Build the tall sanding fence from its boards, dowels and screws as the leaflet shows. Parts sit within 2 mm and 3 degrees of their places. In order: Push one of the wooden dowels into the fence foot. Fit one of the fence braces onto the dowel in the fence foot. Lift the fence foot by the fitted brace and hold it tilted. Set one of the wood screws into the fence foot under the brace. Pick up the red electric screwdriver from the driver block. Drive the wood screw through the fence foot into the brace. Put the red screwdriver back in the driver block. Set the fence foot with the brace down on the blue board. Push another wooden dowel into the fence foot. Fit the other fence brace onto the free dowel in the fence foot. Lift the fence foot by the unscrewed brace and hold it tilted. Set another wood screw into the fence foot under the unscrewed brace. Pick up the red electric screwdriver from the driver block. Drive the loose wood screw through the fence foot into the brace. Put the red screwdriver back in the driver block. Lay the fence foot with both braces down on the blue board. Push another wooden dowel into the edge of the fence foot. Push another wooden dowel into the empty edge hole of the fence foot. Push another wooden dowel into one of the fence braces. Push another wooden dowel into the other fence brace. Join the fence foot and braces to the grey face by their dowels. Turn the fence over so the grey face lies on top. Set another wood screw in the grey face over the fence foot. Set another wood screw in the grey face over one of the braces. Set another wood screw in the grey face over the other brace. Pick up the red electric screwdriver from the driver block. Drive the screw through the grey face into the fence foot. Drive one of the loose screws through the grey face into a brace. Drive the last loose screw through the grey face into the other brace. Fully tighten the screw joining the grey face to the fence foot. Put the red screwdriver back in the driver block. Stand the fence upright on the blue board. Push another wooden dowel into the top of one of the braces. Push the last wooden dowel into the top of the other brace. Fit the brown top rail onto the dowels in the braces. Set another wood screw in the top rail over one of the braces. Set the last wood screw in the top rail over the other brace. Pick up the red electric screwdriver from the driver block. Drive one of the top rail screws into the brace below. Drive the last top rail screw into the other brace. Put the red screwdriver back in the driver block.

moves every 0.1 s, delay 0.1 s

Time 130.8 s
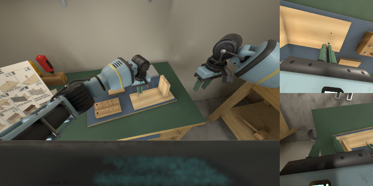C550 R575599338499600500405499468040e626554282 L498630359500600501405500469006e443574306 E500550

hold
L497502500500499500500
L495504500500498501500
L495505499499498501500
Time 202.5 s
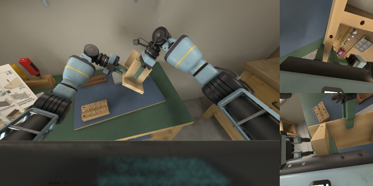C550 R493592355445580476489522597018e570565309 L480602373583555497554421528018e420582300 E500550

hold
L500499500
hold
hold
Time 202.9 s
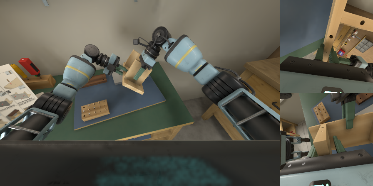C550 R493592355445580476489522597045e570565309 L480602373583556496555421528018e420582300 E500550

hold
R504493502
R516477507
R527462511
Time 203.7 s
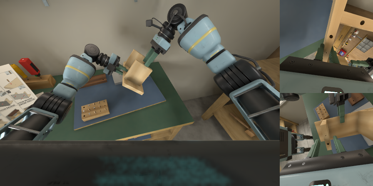C550 R509574359445580476489521597045e576555310 L481603373581559497558422523018e420582300 E500550

R550504480 L510501499522515514500
R550506478 L509501498521516514500
R549507479 L508501498520517514500
R548507479e544504477 L508501499519517515500
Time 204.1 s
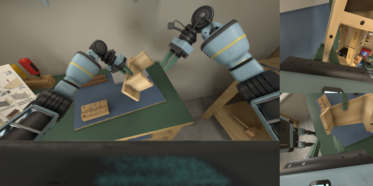C550 R530576351444580476490521597045e594560304 L484604372565576502575436484018e421580302 E500550

R548507478e543501474 L508500499517518515500
R549507478 L508500499516519515500
R549507479 L508500499515520516500
R541507482 L508500498513520517500
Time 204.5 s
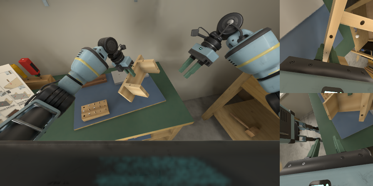C550 R551579341444580476489522597045e613562292 L488605372546588508577464448018e424575304 E500550

R523503489 L507500498512521517500
R507501496 L507500499511522517500
L506501499509522517500e515483507
L507501499507522518500e517483506
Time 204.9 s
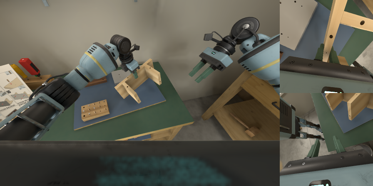C550 R560580337444580476489522597045e621562285 L491607371523596512560496420018e430570307 E500550

L508503499506522519500e521485505
R501500500 L508510498504520518500
L506523499503517514500
L504529499501512509500
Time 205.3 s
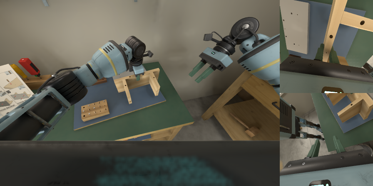C550 R560580337445580476489522597045e620562285 L495611371501599516530515406018e439564309 E500550

L501519499500505504500
L500503500500501501500
hold
hold
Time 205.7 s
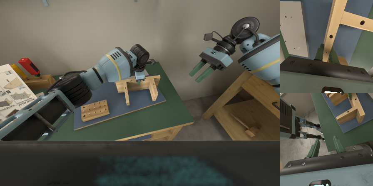C550 R560580337445580476489522597045e621562285 L495618371496598517521518404018e443566308 E500550

hold
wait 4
R499499499 L500496499
hold
L500496499
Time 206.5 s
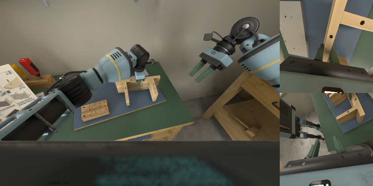C550 R560580337445580476489522597045e621562285 L495618371496598517522517404018e443566308 E500550

hold
hold
L501501500
L501505500
L501507500
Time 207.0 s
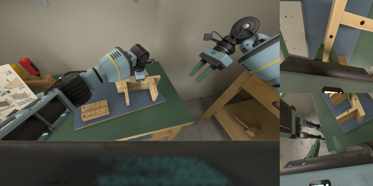C550 R560580337445580476489522597045e621562285 L495618371496598517522517404018e443566308 E500550

L501505500500500500517
L501502500
hold
L500499499
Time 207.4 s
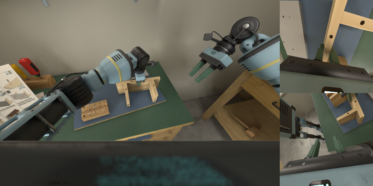C550 R560580337445580476489522597045e621562285 L496621371497598517522517404018e443567308 E500550

hold
hold
hold
hold
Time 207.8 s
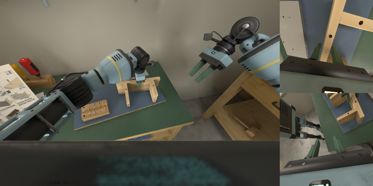C550 R560580337445580476489522597045e621562285 L496621371497598517522517404035e443567308 E500550

hold
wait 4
L500501501
hold
hold
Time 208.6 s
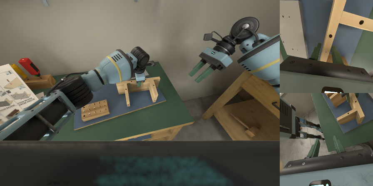C550 R560580337445580476489522597045e621562285 L496621371496598517522517404035e443568308 E500550

hold
L499480495500502501500
L496461489499506501500
L487464483498518503500
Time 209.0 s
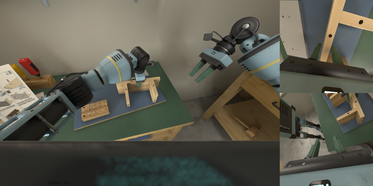C550 R560580337445580476489522597045e621562285 L495618370496599517521517404035e443567308 E500550

L476480478496530505497
L471491477495536506500
L470495477494538505500e461496497
L471500476494538505500
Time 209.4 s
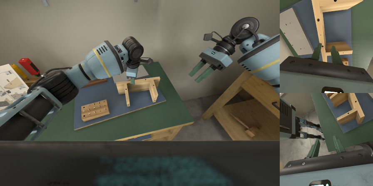C550 R560580337445580476489522597045e621562285 L487607362497599515482514403032e429564309 E500550

L470502476495537505496
L470505476495537504500
L471506477495538503500
R500500500 L471508477495538503500
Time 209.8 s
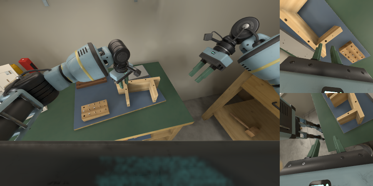C550 R560580337444580476489522597045e621562285 L475607352498599510432506427028e413563305 E500550

L471509477496537503496
L471510477496537502500
L471512477496538501500
L471516477496538501500
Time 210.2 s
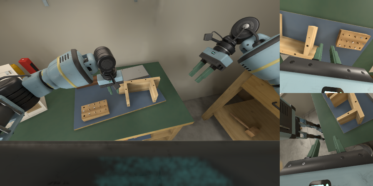C550 R560580337445580476489522597045e621562285 L462611342499600505403500475024e398564299 E500550

L472521477496537501500
L477530481497531500500
L482535485497524500500
L490524492498514500500
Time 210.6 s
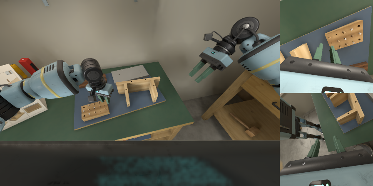C550 R560580337445580476489522597045e621562285 L451620332500600501404500527024e386566291 E500550

L497509498
hold
hold
hold
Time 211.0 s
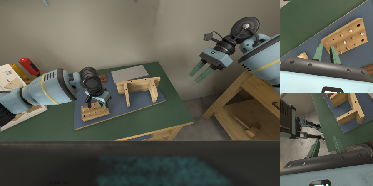C550 R560580337445580476489522597045e621562285 L448626330500600499408501539024e384568288 E500550

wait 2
L500506500
L500512500
L499515500
L500513500
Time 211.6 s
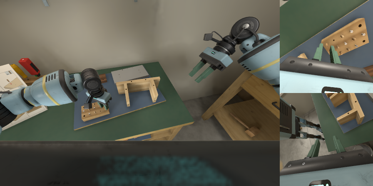C550 R560580337445580476489522597045e621562285 L448629330500600499408501539024e385569288 E500550

L500508500
hold
hold
L500500500500501500476
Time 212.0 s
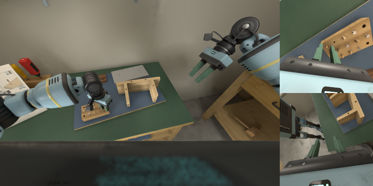C550 R560580337445580476489522597045e621562285 L448633330500600499408500539024e385571288 E500550

hold
hold
hold
hold
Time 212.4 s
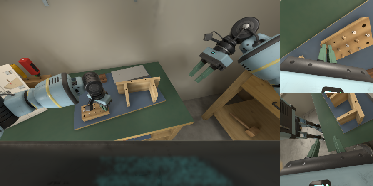C550 R560580337445580476489522597045e621562285 L448633330500600499408500539007e385571288 E500550

hold
L500489500
L501477501501498500500
L508469507502493500500e504485509
L516467514502486500500
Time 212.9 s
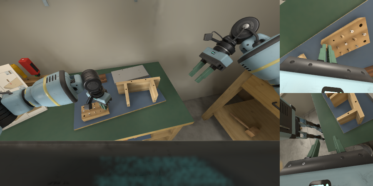C550 R560580337445580476489522597045e621562285 L448628330500600500408500538006e385569288 E500550

L525470522503479500500
L531477528504473500500
L534480531505471500500
L534480532506471499500
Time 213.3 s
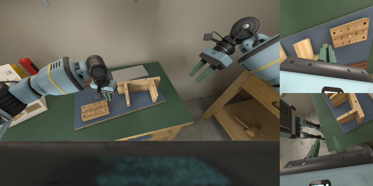C550 R560580337445580476489522597045e621562285 L458615339500600504400499510006e394565296 E500550

L534480531506471499500
L534480531506470498500
L534480531506470497500
L533482531506472497500
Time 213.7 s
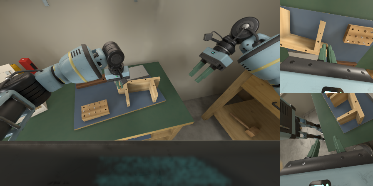C550 R560580337445580476489522597045e621562285 L472607353497599511406501466006e411562305 E500550

L528495528505476497500
L521508523505481497500
L511511514503490498500
L503506505501497500500
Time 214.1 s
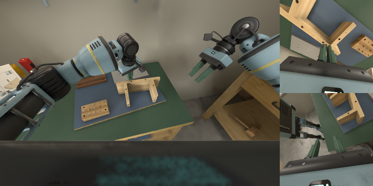C550 R560580337445580476489522597045e620562285 L484605365496599516425508435006e427560309 E500550

L500502501
hold
hold
hold
hold
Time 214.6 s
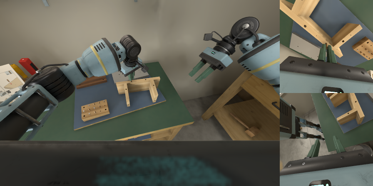C550 R560580337445580476489522597045e621562285 L485606366496598517426508433006e429560309 E500550

hold
L500502501501500499500
L500505502
L500509503
L500511503500501500500
L500508501
